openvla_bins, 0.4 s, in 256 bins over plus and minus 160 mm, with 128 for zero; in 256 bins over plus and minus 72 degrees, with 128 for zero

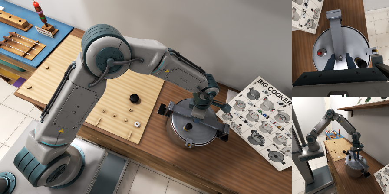R 237 90 724, 16 56 81, -44 78 -45, 34. Base. Camera 1626, 11 -45 -88

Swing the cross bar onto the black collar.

128 128 129 128 128 128 103 128 128 128
